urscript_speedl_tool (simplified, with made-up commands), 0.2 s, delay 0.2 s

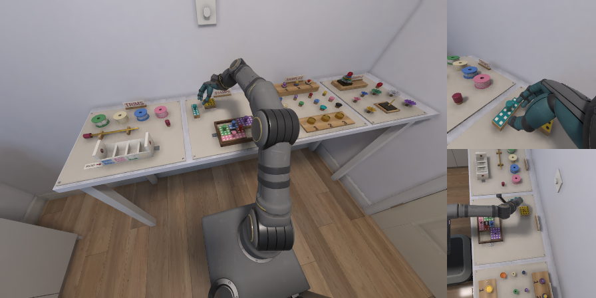R -97 397 590, -52 81 -28, -47 1 88, 29, tips 12 19 104, 18 60 105, 4 60 105. Camera 475, 0 79 61, 100 0 0

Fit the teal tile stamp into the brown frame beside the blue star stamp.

speedl(in_tool([0.001, 0.003, 0.001, 0.00, 0.00, 0.00]), a=5)
rq_move(164)
set_thumb([0.000, 0.000, 0.000])
set_index([0.000, 0.000, 0.000])
set_middle([0.000, 0.000, 0.000])
